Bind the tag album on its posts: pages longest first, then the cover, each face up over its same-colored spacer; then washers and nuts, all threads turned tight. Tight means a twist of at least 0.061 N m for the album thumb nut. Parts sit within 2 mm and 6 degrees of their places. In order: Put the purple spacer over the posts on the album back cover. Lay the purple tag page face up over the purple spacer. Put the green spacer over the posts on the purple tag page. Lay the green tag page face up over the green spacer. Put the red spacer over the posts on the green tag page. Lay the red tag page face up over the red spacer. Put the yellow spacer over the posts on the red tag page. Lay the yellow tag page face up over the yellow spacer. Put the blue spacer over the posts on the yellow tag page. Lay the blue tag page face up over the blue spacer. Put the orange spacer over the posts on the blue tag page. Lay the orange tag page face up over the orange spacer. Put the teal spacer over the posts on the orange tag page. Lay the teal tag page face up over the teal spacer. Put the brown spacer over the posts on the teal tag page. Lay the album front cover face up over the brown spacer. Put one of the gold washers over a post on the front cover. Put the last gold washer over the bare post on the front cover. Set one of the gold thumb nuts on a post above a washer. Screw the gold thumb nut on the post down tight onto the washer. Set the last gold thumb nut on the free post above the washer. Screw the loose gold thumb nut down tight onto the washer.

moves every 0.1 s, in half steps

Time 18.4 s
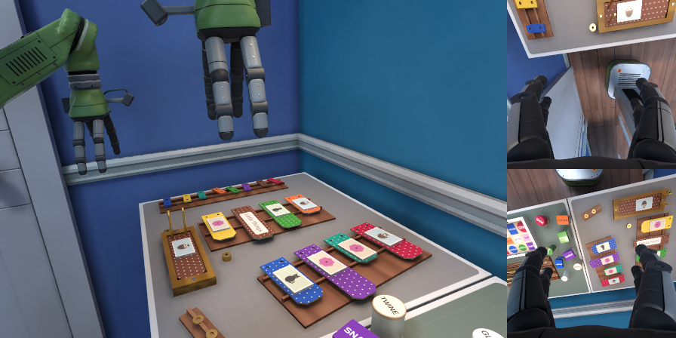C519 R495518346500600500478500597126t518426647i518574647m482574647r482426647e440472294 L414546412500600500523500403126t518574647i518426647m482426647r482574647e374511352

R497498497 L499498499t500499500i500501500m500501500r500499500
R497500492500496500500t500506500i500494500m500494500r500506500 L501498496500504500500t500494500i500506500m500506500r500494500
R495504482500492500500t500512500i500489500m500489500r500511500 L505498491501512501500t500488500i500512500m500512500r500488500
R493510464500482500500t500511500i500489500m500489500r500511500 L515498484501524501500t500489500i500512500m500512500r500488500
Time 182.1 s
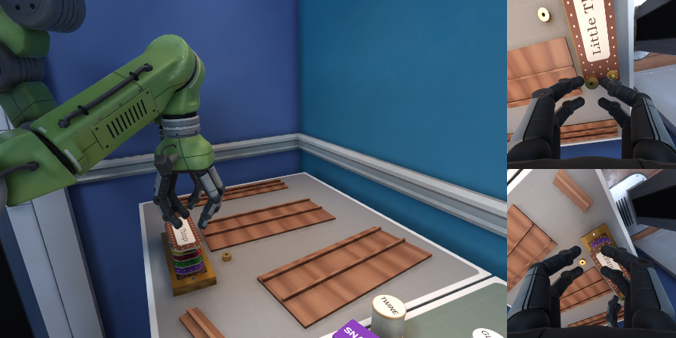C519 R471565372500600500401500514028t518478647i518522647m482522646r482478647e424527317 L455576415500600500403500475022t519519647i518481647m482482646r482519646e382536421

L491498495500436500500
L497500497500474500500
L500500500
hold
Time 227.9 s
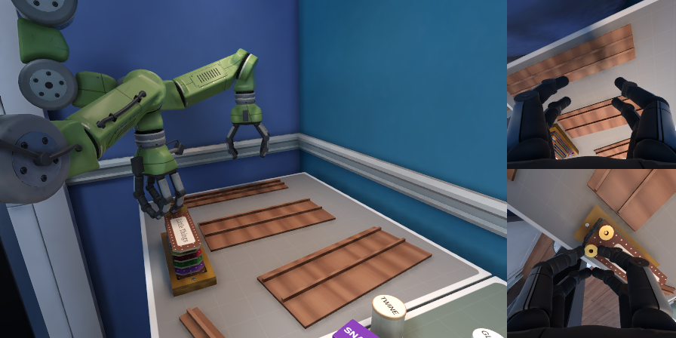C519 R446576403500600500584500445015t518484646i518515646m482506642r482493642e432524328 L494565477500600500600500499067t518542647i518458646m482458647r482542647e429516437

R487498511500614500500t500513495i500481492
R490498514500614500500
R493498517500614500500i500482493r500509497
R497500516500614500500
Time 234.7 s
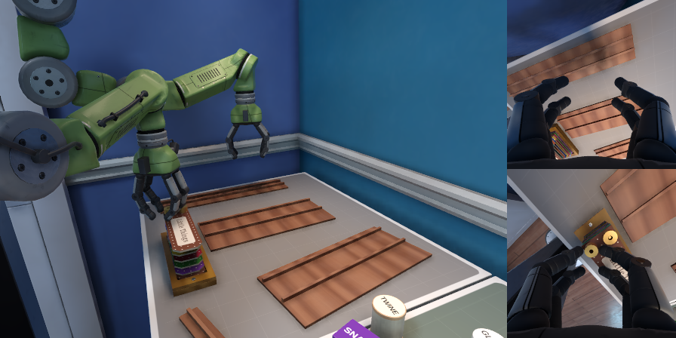C519 R448576403500600500598500479023t518481647i518519647m482519647r482482647e432522328 L494565477500600500600500499067t518542647i518458646m482458647r482542647e429516437

hold
hold
Rt500503500i500498500m500498500r500501500
R499500498501504498500t500505498i500493498m500493498r500506498
R497500497501510498500t500503500i500498500m500497500r500502500
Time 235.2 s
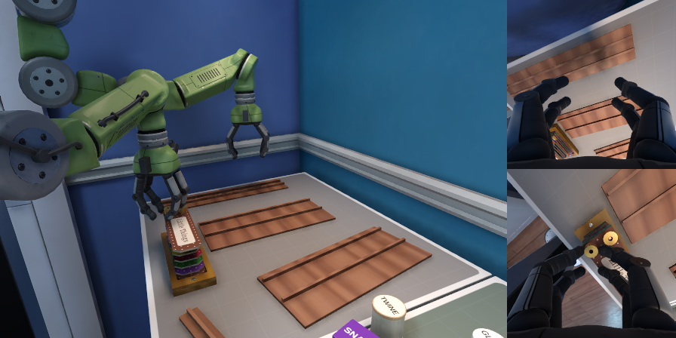C519 R448576403500600500598500479019t518483647i518517646m482517647r482483646e432522328 L494565477500600500600500499067t518542647i518458646m482458647r482542647e429516437

R496500499500522500500t500503499i500497499m500497499r500503499
R491498502500556500500t500508497i500490496m500491496r500508497e499502502 Le500502500
R486500504500592500500t500513495i500482493m500484493r500516494
R483500508502610501500t500514494i500482492m500484493r500516493
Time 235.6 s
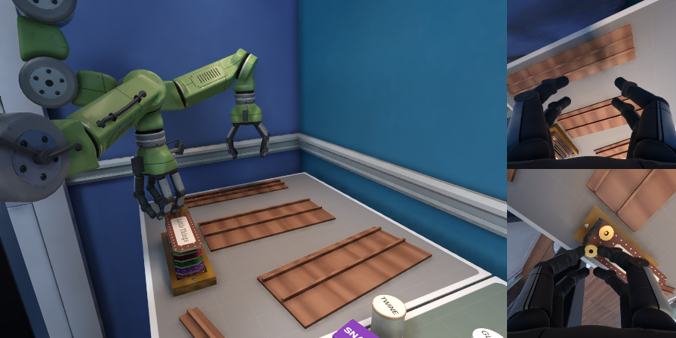C519 R446576403500600500584500445014t518485646i518515646m482507643r482492643e432523328 L494565477500600500600500499067t518542647i518458646m482458647r482542647e429516437

R487498511502614501500t500514494i500482492
R490498514500614500500t501513495i500484494m500493497r500508497
R494498515500614500500t501512496i500485495m500494498r500506498
R497500516500614500500t501511496i500486495m500495498r500505498
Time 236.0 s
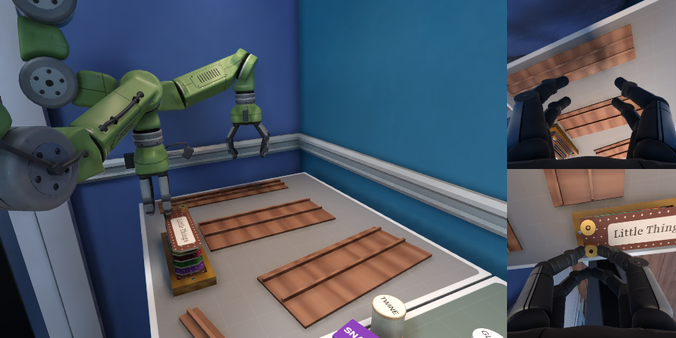C519 R444576406500600500518500402014t518485646i518515646m482505642r482494643e433527331 L494565477500600500600500499067t518542647i518458646m482458647r482542647e429516437

R500500515500610500500t500510496i500488495m500496499r500504498
R503500511500598500500t500509497i500490497m500499500r500502500
R504500507500580500500t500507497i500492497m500500501r500499500
R503498503500546500500t500506498i500494498m500501501r500499501
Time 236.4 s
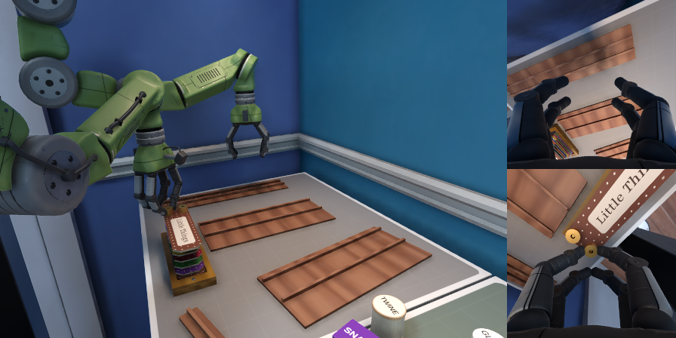C519 R445576409500600500451500413014t518485647i518515646m482506643r482493644e433531335 L493565477500600500600500499067t518542647i518458646m482458647r482542647e429516437

Rt500505498i500495498m500503501r500498501
R501500498502502501500i500496499m500503501r500497501
Rt500504499i500496499m500504501r500497501
Ri500496499r500497501
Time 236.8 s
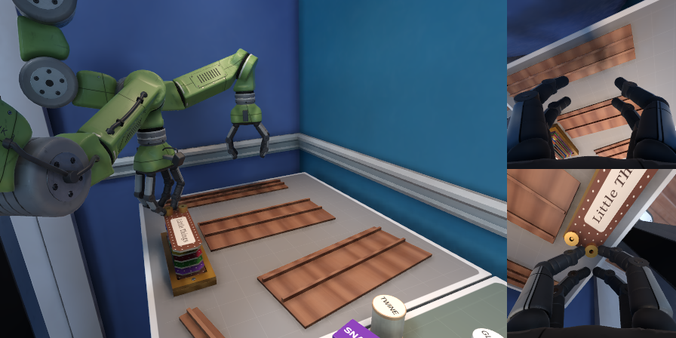C519 R445576410500600501444500417015t518485647i518516647m482509645r482490645e434531335 L494565477500600500600500499067t518542647i518458646m482458647r482542647e429516437

Rt500503499i500497499m500501500r500499500
Rt500501500i500499500m500499500r500501500
R499500496500498500500t500500499i500501500
R497500495500490500500t500499500i500501500m500500499r500499500
R497498495500478500500t500498500i500502500m500502500r500498500
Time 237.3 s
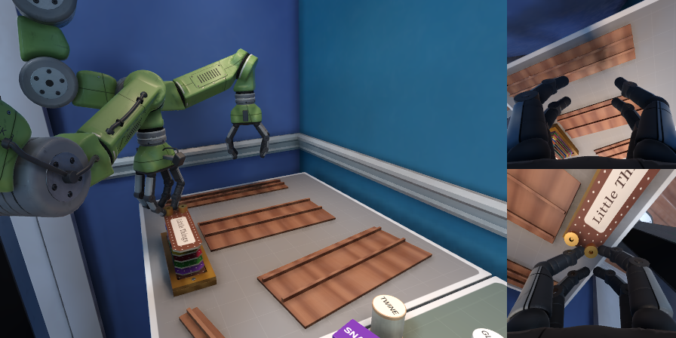C519 R445576409500600500447500415018t518483647i518517647m482510645r482489645e434531335 L494565477500600500600500499067t518542647i518458646m482458647r482542647e429516437

R495498490500444500500t500498500i500503500m500503500r500497500
R494498484501410498500t500498500
R495500480501390498500i500501500m500504501r500497500
R499500481500386500500m500504501
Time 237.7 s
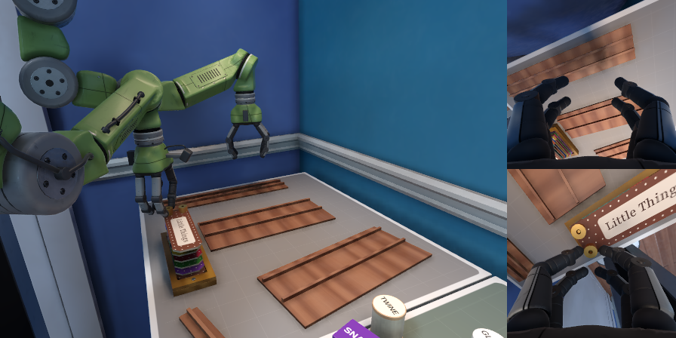C519 R444576407500600500499500400023t518481647i518519647m482513645r482487645e433529332 L494565477500600500600500499067t518542647i518458646m482458647r482542647e429516437

R503500482500386500500m500504501r500496501
R507498483500386500500m500504501r500496501
R509498484500388500500r500497501
R510500486500390500500r500498501
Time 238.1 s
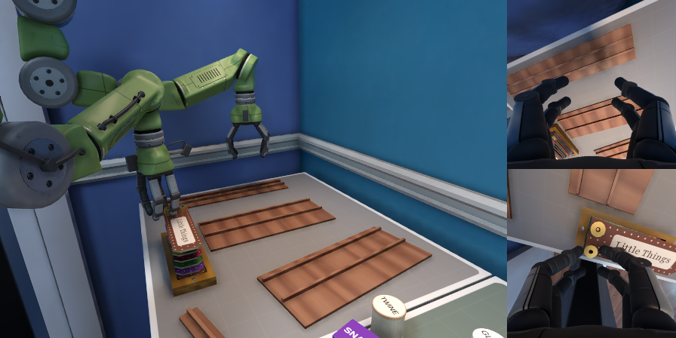C519 R446576404500600500572500430023t518481647i518519647m482517646r482483646e433525329 L494565477500600500600500499067t518542647i518458646m482458647r482542647e429516437

R511500491501402498500
R510500493501420498500m500501501
R506498495500454500500
R501500496500482500500m500501500
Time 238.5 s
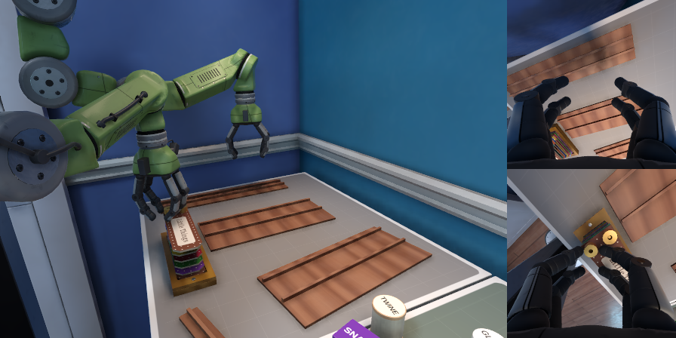C519 R448576402500600500598500479023t518481647i518519647m482519647r482481647e432522327 L494565477500600500600500499067t518542647i518458646m482458647r482542647e429516437

hold
hold
R498498499500502500500t500504500i500497500m500497500r500503500
R498498499500504500500t500503499i500496499m500497499r500503499
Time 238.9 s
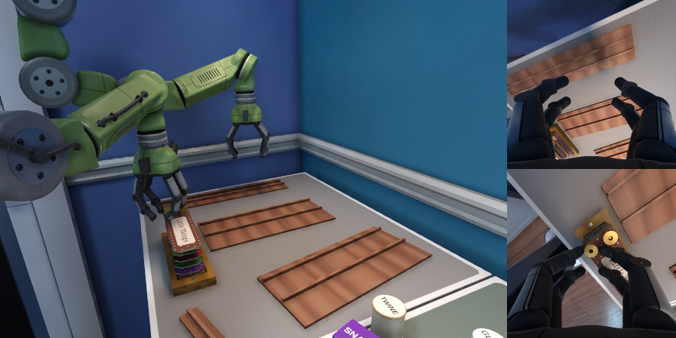C519 R448576403500600500598500480020t518483647i518518647m482518646r482483647e432522327 L494565477500600500600500499067t518542647i518458646m482458647r482542647e429516437

R498498499500510500500t500507498i500490497m500491497r500510497
R496500499500522500500t500501500i500497500m500497500r500502500
R491500502500556500500t500506498i500494498m500495499r500505498
R486500504500592500500t500511496i500487495m500490496r500510496
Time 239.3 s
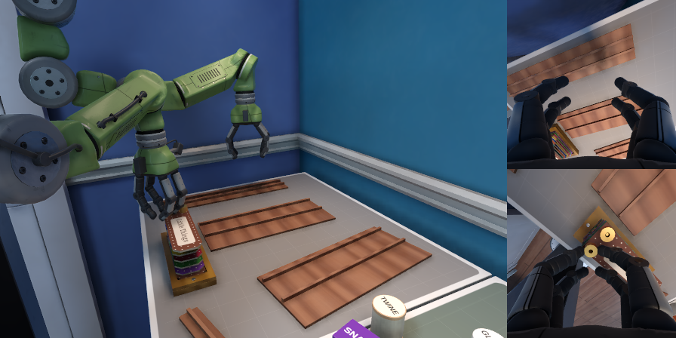C519 R447576403500600500588500453016t518484647i518516646m482512645r482488645e432523328 L494565477500600500600500499067t518542647i518458646m482458647r482542647e429516437

R485500508500610500500t501515494i500481492m500485493r500515493
R487500511500612500500t501513495i500483493m500489495r500511495
R490498514500612500500m500493497r500507497
R492500514500614500500t500511496i500486495m500495499r500505499e503514518
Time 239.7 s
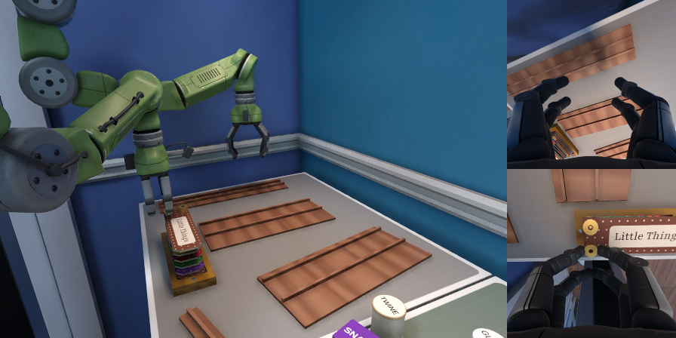C519 R444576406500600500528500404014t519485646i518515646m482506642r482494642e433527330 L494565477500600500600500499067t518542647i518458646m482458647r482542647e429516437

R497500516500614500500i500487495m500496499r500504499e503512520
R500500515500612500500t499510497i500488496m500497499r500503499 Le500494500
R503498511500598500500t500508497i500490496m500499499r500501499
R504498509500580500500t500507497i500492497m500501500r500499500
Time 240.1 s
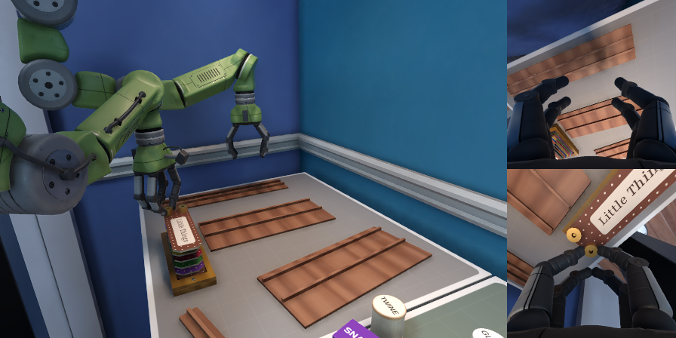C519 R445576409500600500457500410015t518485647i518515646m482507643r482493643e433530334 L493565477500600500600500499067t518542647i518458646m482458647r482542647e429515437

R503500503500546500500t500506498i500494498m500502501r500498501
R502500501500518500500t500505499i500495499m500504502r500497502
hold
Rr500497501
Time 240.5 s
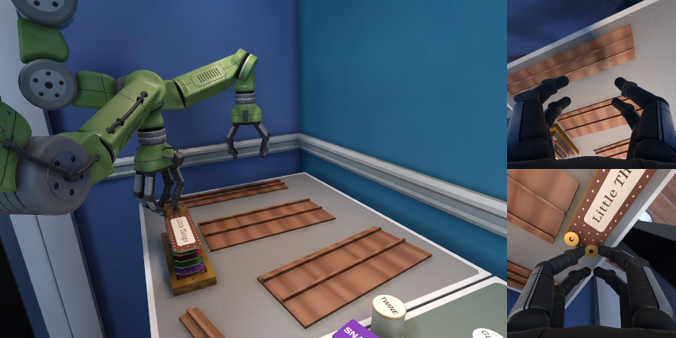C519 R445576410500600500444500417016t518485647i518516647m482510645r482491645e434531336 L493565477500600500600500499067t518542647i518458646m482458647r482542647e429515437

R499500496t500503499i500496499m500501500r500499500
Rt500501500i500499500m500499500r500501500
R499500496500496500500t500499500i500501500r500501500
R497500495500490500500i500502500m500501500r500499500
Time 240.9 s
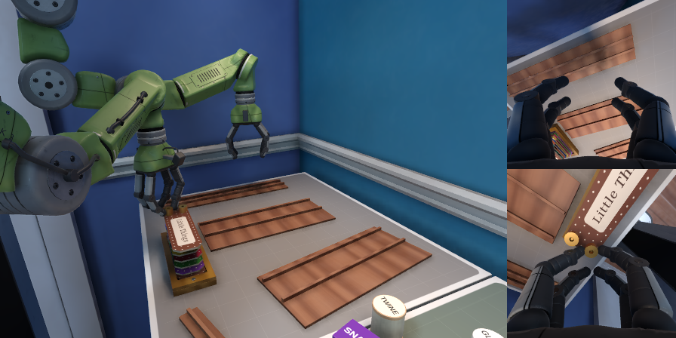C519 R445576409500600500447500415018t518483648i518517647m482510645r482491645e434531335 L494565477500600500600500499067t518542647i518458646m482458647r482542647e429515437

R497500495500478500500t500498500i500502500m500502500r500498500
R495498490500444500500t500498500i500503500m500503500r500497500
R494498484502410501500t500497500m500503500r500497500
R497498480502390499500t500498499i500500499m500504500r500495500
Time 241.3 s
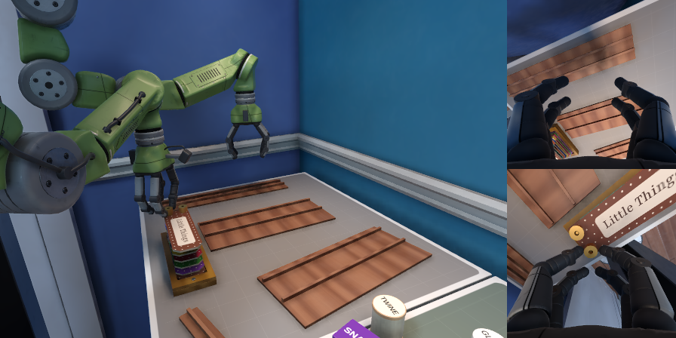C519 R444576407500600500489500401023t518481648i518520647m482513645r482488645e433529333 L494565477500600500600500499067t518542647i518458646m482458647r482542647e429515437

R499500481500386500500t500500499m500505501r500495501
R503500482500386500500i500499500r500495501
R507498483500388500500m500503501
R511498484501388498500m500502501r500498501
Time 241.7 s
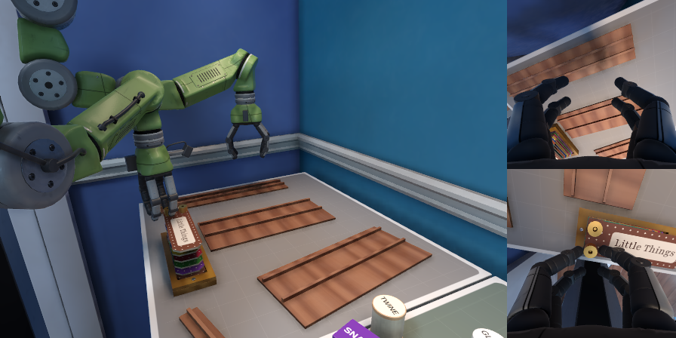C519 R445576404500600500564500423022t518481647i518519647m482518646r482483646e433526329 L494565477500600500600500499067t518542647i518458646m482458647r482542647e429515437

R510498486500390500500
R511500491500402500500r500499501
R510500495500420500500
R506500495500452500500
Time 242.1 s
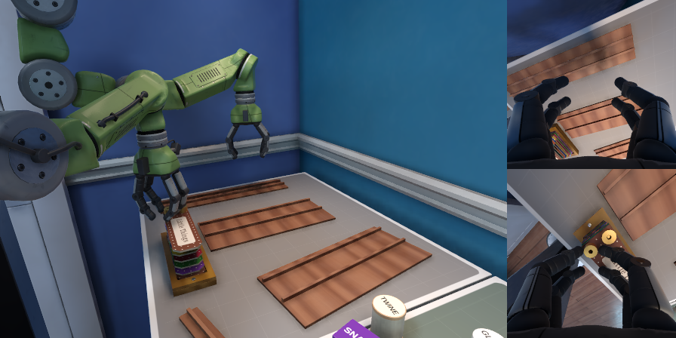C519 R448576403500600500597500477022t518481647i518519647m482518647r482481647e432522328 L494565477500600500600500499067t518542647i518458646m482458647r482542647e429515437

hold
hold
R498498499
Rt500503500i500497500m500497500r500504500
Rt500502499i500497499m500497499r500503499
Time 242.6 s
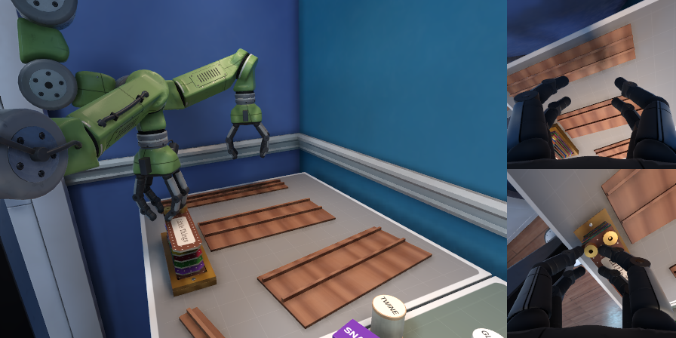C519 R448576403500600500598500480019t518482647i518517647m482517647r482483647e432522328 L494565477500600500600500499067t518542647i518458646m482458647r482542647e429515437

R498500499501504498500t500506498i500491497m500491497r500510497
R496500499501510498500t500501500i500499500m500499500r500501500
R496498499500522500500t500505499i500493498m500494498r500507498
R491498502500556500500t500510497i500486495m500489496r500512496
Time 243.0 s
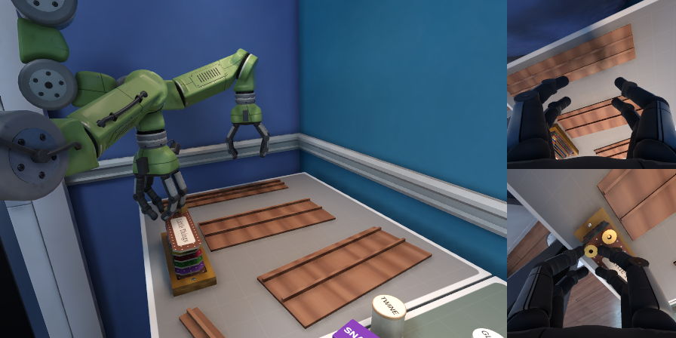C519 R447576403500600500595500468016t518484646i518515646m482512645r482489645e432522328 L494565477500600500600500499067t518542647i518458646m482458647r482542647e429515437

R486500504500590500500t500513494i500480491m500484492r500517492
R485500508502610501500i500482492m500488495r500512494
R487500511502614501500t500512495i500483493m500492497r500508496
R490498514500614500500t500511496i500485494m500493498r500507497
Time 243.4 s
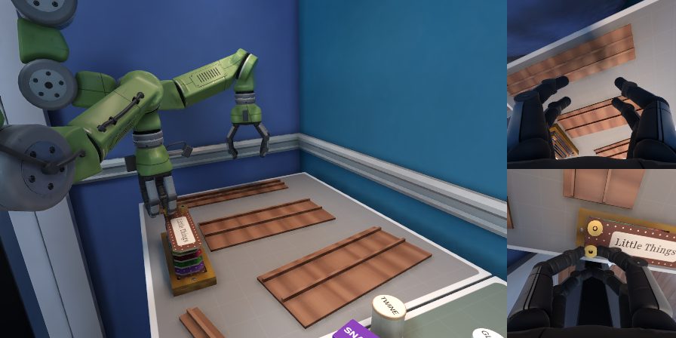C519 R445576405500600500546500411014t518485646i518514646m482507643r482495643e433526329 L494565477500600500600500499067t518542647i518458646m482458647r482542647e429515437

R492498514500612500500
R497500516500614500500
R500500515500612500500t501510497i500486495m500494498r500506498
R502498513500598500500t501509497i500487496m500495498r500505498
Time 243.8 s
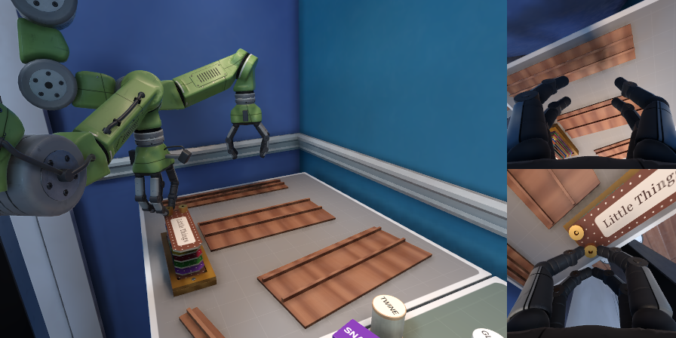C519 R444576408500600500470500405014t518484646i518514646m482506643r482494644e433530334 L494565477500600500600500499067t518542647i518458646m482458647r482542647e429515437

R504500509500578500500i500488496m500497498r500504498e503506511
R503500503500546500500t500507497i500490496m500499499r500502499
Rt500505498i500492497m500501500r500499500
Ri500494498m500502501
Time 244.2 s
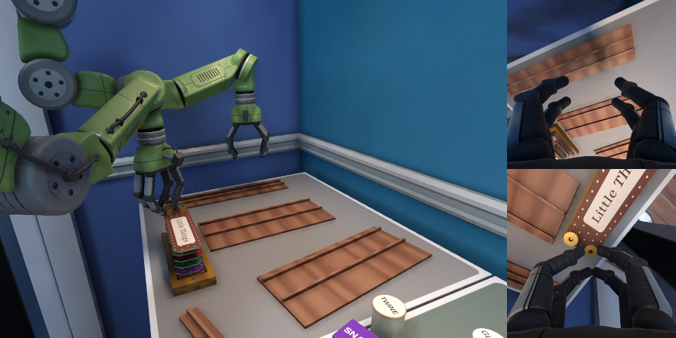C519 R445576410500600500444500417015t518484646i518515646m482508644r482493644e434531335 L493565477500600500600500499067t518542647i518458646m482458647r482542647e429515437

Rt500505499r500499501
Rt500504499i500495498m500500501
Rt500501500i500498500m500499500r500501500
R499500498502498501500t500500499i500501500m500500499r500500499
R499500496502492501500t500499499i500501500m500501499r500499499
R497500495500478500500t500498500i500502500m500502500r500497500
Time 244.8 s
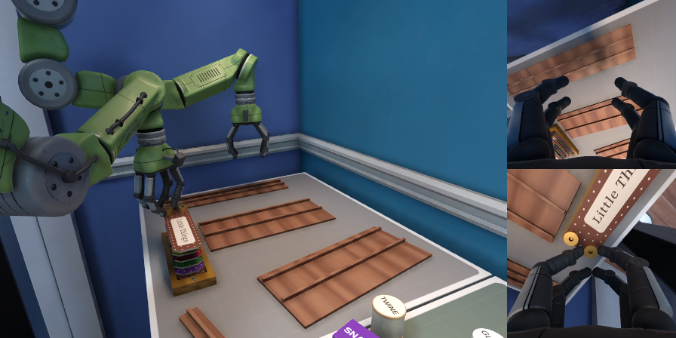C519 R445576409500600500448500415018t518483646i518516647m482509644r482492644e433531335 L494565477500600500600500499067t518542647i518458646m482458647r482542647e429515437

R496498491500444500500t500498500i500502500m500503500r500497500
R494498486500408500500t500498500
R497498480501390498500t500499500
R499498481501388498500t500501500m500504501r500495501
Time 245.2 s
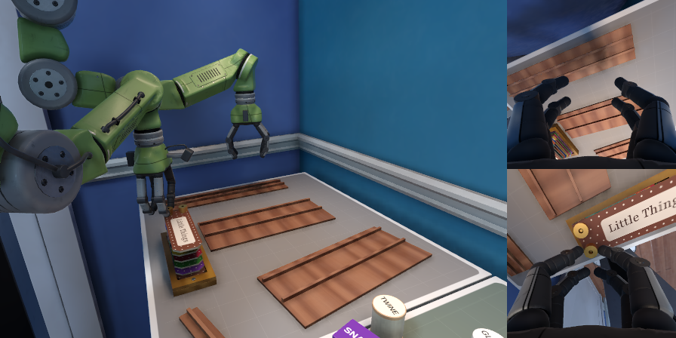C519 R444576407500600500509500400021t518481646i518518647m482511644r482490644e433528332 L494565477500600500600500499067t518542647i518458646m482458647r482542647e429515437

R503500482500386500500t500501500i500501500m500505502r500493502
R507500483500386500500m500506502r500493502
R511498484500386500500
R510498486500390500500m500503501
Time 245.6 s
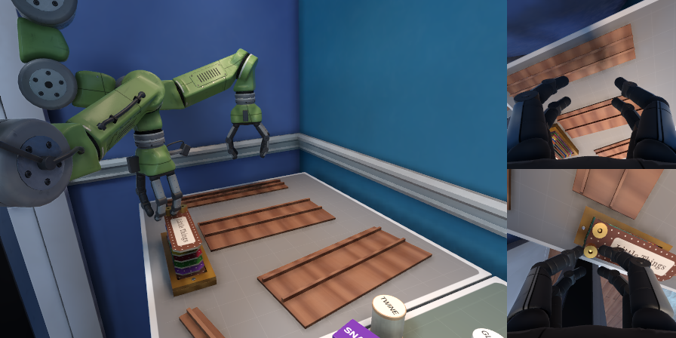C519 R446576404500600500578500438021t518482646i518519647m482517646r482483646e433525329 L494565477500600500600500499067t518542647i518458646m482458647r482542647e429515437

R509500490500402500500
R510500495501422498500r500499501
R506498495501454498500
R501498498500482500500
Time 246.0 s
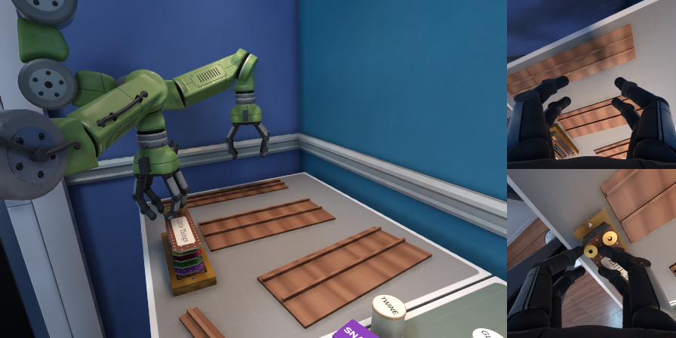C519 R448576403500600500598500480021t518481646i518519647m482518646r482482647e432522327 L494565477500600500600500499067t518542647i518458646m482458647r482542647e429515437

hold
hold
R499500498500502500500t500502500i500497500m500498500r500503500
R499500498500504500500t500501500i500497499r500503499
R498498499500510500500t500506498i500491497m500492498r500509497
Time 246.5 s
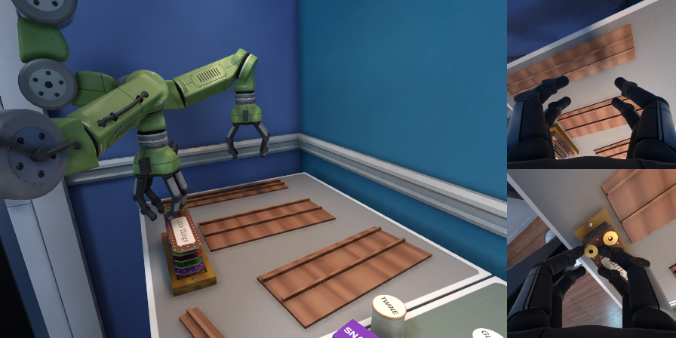C519 R448576403500600500598500479019t518482646i518517647m482517646r482483647e432522328 L494565477500600500600500499067t518542647i518458646m482458647r482542647e429515437

R496498499500522500500t500511496i500484494m500485495r500515494
R489500501500556500500t500514495i500481492m500482493r500518493
R486500506500590500500m500488494r500513494
R485498510501610498500t500514495i500481492m500491496r500510496
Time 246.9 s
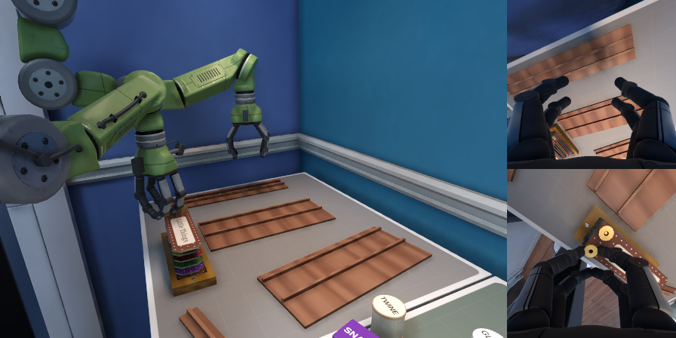C519 R446576403500600500584500445015t518484646i518515646m482506643r482495642e433524328 L494565477500600500600500499067t518542647i518458646m482458647r482542647e429515437

R487498511501614498500t500513495r500509496
R490500514502614501500t500512495i500482493m500493497r500508497
R494500515502614501500t500511496i500484494m500494498r500506498
R497498516500614500500t500510496i500485494m500495498r500505498
